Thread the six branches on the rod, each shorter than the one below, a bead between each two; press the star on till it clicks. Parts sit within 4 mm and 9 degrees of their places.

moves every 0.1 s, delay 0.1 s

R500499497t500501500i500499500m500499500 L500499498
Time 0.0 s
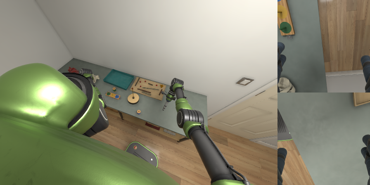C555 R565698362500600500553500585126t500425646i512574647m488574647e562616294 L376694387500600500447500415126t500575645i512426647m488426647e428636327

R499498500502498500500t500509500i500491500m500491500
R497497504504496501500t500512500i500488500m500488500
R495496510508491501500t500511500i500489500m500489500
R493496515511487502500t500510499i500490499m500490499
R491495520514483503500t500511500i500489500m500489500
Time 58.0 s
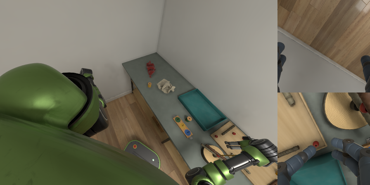C555 R656681273488598515402490483026t500478645i512521646m488521646e571653228 L375694388500600500447500415126t500575645i512426647m488426647e428635328

R505500490 B504507500
R505500490 B503507500
R505500491 B503506500
R505500491 B503505500
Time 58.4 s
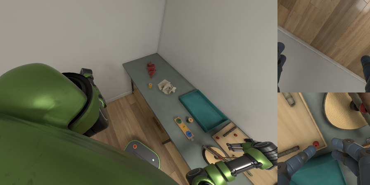C555 R658681270488598515402490483026t500478645i512521646m488521646e572653227 L376694388500600500447500415126t500575645i512426647m488426647e428635328

R504500492 B503504500
R504500493 B502504500
R504500493 B502504500
R503499494 B502504500
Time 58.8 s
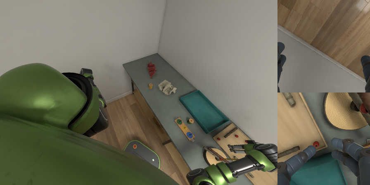C555 R659681268488598515402490483026t500478645i512521646m488521646e572652227 L375694388500600500447500415126t500575645i512426647m488426647e427635328

R502499495
R502500496 B501502500
hold
hold
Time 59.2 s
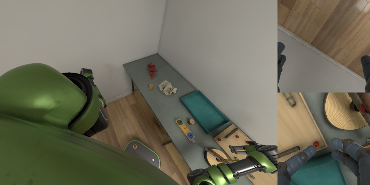C555 R659681267488598515402490483026t500478645i512521646m488521646e573652227 L375694388500600500447500415126t500575645i512426647m488426647e428635328

R501500498 B500501500
hold
R500499498
hold
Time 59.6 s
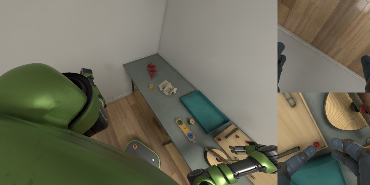C555 R660681267488598515402490483026t500478645i512521646m488521646e573652227 L375694388500600500447500415126t500575645i512426647m488426647e428635328

hold
hold
R501501501501503500500
R501503503502507500500
R501505507503513501500
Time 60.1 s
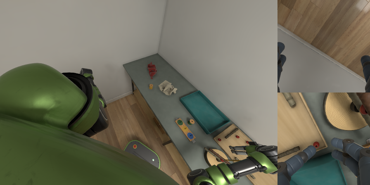C555 R660681267488598516402490485026t500478645i512521646m488521646e572652227 L375694388500600500447500415126t500575645i512426647m488426647e427635328

R502506510504518501500
R503507512505522501500
R503508513505524500500
R503508513506525500500
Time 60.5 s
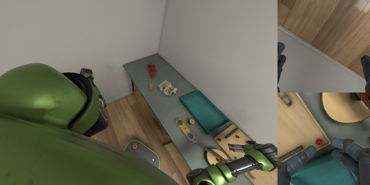C555 R660683270490597522401490502026t500478645i512521646m488521646e572653228 L375694388500600500447500415126t500575645i512426647m488426647e428635328

R503508513506525500500
R504508513506525499500
R503508513506525499500
R503510512506525499500
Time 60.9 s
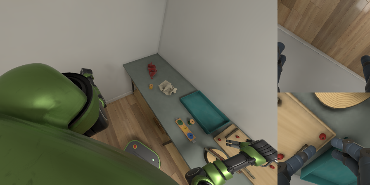C555 R661685276499595530405489530026t500478645i512521646m488521646e570653229 L375694388500600500447500415126t500575645i512426647m488426647e428635328

R502511512506525499500
R502512511506525498500
R501513510506525497500
R501515508505525497500
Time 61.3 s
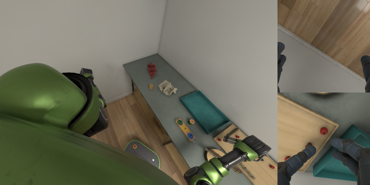C555 R662688279507593535415488551026t500478645i512521646m488521646e569653229 L375694388500600500447500415126t500575645i512426647m488426647e427635328

R500516507505525497500
R500517506505525497500
R500518505505525497500
R500517504504522497500
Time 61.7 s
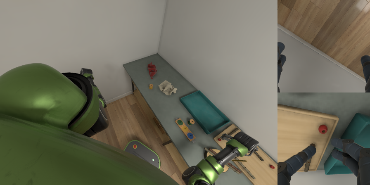C555 R663693282520591536431487571026t500478645i512521646m488521646e567653229 L375694388500600500447500415126t500575645i512426647m488426647e428635328

R500514503503518497500
R500510502502512498500
R500506500501508499500
R500504499
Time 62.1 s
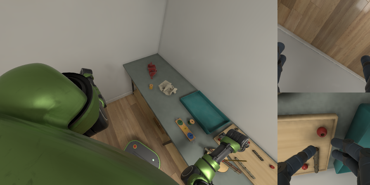C555 R663698283529589534445486582026t500478645i512521646m488521646e566653230 L375694388500600500447500415126t500575645i512426647m488426647e428635328

hold
hold
hold
hold
hold
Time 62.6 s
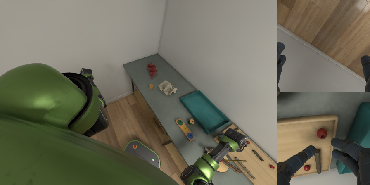C555 R663698283530589534447486584026t500478645i512521646m488521646e566653230 L375694388500600500447500415126t500575645i512426647m488426647e428635328

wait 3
R500503500
R499507500
R499509500
R499510499
R500511499
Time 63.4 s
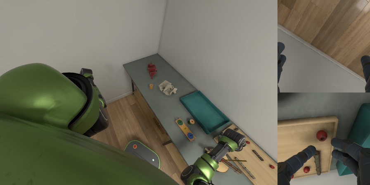C555 R662701283530589534447486584026t500478645i512521646m488521646e566653230 L375694388500600500447500415126t500575645i512426647m488426647e428635328

R501511499
R503508497
R505505494
R506502492
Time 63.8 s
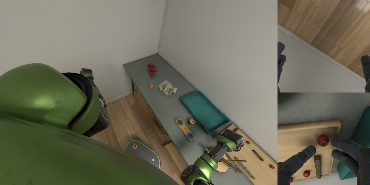C555 R663704283530589534447486584026t500478645i512521646m488521646e566653230 L375694388500600500447500415126t500575645i512426647m488426647e428635328

R507500492
R508500492
R508500492
R506499494
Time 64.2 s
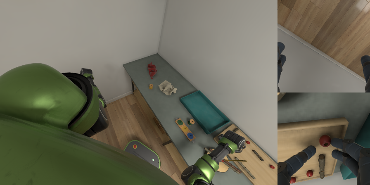C555 R665704281530589534447486584026t500478645i512521646m488521646e567653230 L375694388500600500447500415126t500575645i512426647m488426647e428635328

R503498496
R499494499
R497491501
R497492502
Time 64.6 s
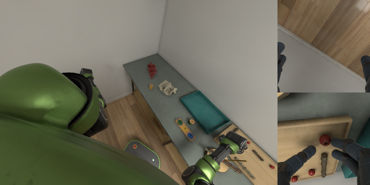C555 R665702280530589534447486584026t500478645i512521646m488521646e567653230 L375694388500600500447500415126t500575645i512426647m488426647e427635328

hold
hold
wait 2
R499499499t500498500i500502500m500502500
R498500499
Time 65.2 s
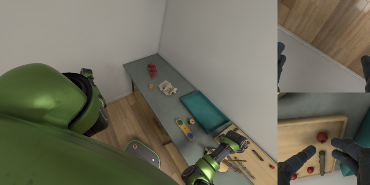C555 R665701281530589534447486584027t500477645i512521646m488521646e567653230 L375694388500600500447500415126t500575645i512426647m488426647e428635328

R498503499
R499507499
R500511499
R500512499t500503500i500497500m500497500
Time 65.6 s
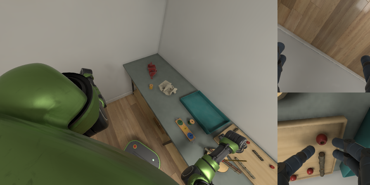C555 R665703281530589534447486584029t500476645i512522646m488522646e566653230 L375694388500600500447500415126t500575645i512426647m488426647e428635328

R500510499t500504500i500496500m500496500
R500507499t500504500
Rt500504500i500496500m500496500
Rt500504500i500496500m500496500
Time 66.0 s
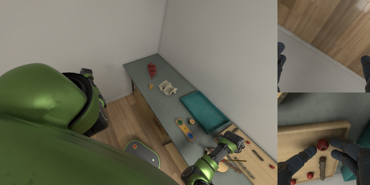C555 R665705281530589534447486584021t500480645i512519646m488519646e566653230 L375694388500600500447500415126t500575645i512426647m488426647e428635328

Rt500504500i500496500
Rt500502500i500499500m500499500
Rt500505498i500496499m500497499
Rt500509496i500492497m500494498
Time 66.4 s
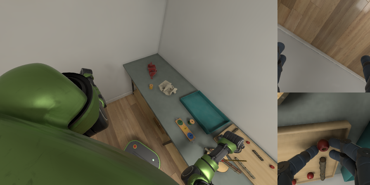C555 R665705281530589534447486584015t500484645i512517646m488515646e566653230 L376694388500600500447500415126t500575645i512426647m488426647e428635328

Rt500511495i500491496m500492497
Ri500490497m500493498
Rm500496499
Rt500506498m500499500
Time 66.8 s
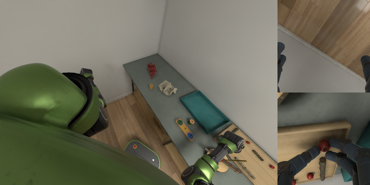C555 R665706281530589534447486584009t500486643i512517646m488508643e566653230 L376694388500600500447500415126t500575645i512426647m488426647e428635328

Rt500507498i500488496
hold
R501499499t500508498m500499500
R501490499
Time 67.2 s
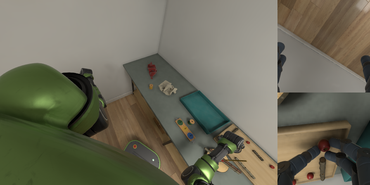C555 R665705281530589534447486584009t500486644i512517646m488508644e566653230 L376694388500600500447500415126t500575645i512426647m488426647e428635328

R501478499
R501463499t500504499i500490497m500503501
R500454499t500500501i500494499m500505502
R500448499m500506502
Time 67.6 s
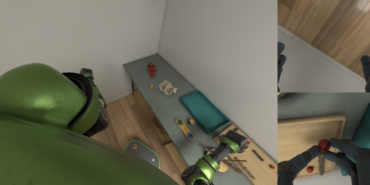C555 R665695281530589534447486584012t500485645i512517647m488510645e567653230 L375694388500600500447500415126t500575645i512426647m488426647e427635328

R500446499i500494498
R500444498t500501499i500495498
R499443496501498500500i500496498
R498440493501496500500
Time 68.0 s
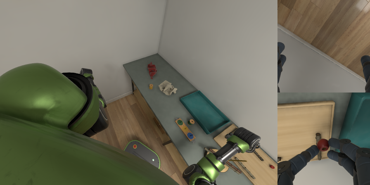C555 R665680281530589534447486583014t500483645i512516646m488513645e569653231 L375694388500600500447500415126t500575645i512426647m488426647e428635328

R498438490501492500500i500497499
R496435485500487500500t500504499i500496499
R494435480500482501500i500495499m500499500
R491437474500478501500
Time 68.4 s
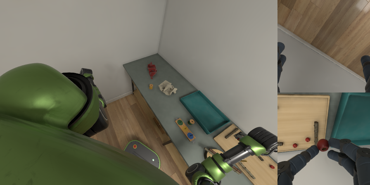C555 R663658277525589538436486575014t500484645i512516647m488513646e573652232 L375694388500600500447500415126t500575645i512426647m488426647e428635328

R487444470501475501500
R481453466501474501500i500494498
R475463464501473501500t500504499
R468475461500473501500t500503499i500495498
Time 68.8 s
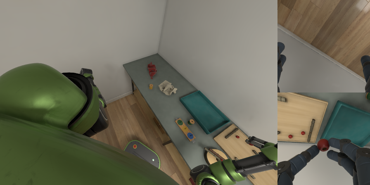C555 R657644267512589544418484555013t500484645i512516647m488512645e577651230 L375694388500600500447500415126t500575645i512426647m488426647e427635328

R463486459500473501500
R460494460500474501500t500502499m500501500
R460499462500476501500
R467501470500481501500t500502500
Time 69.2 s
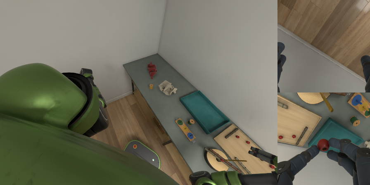C555 R646641257501589546407484534014t500484645i512516646m488513645e573653224 L375694388500600500447500415126t500575645i512426647m488426647e428635328

R476501478500486501500
R486501487t500504499
hold
hold
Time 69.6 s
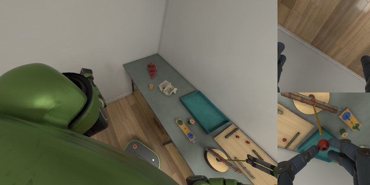C555 R640642252495589545404483522014t500484645i512516646m488513645e569653222 L376694388500600500447500415126t500575645i512426647m488426647e428635328

R500500498500499500500t500503499
R500500498
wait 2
R500502498501500499500
R500505498
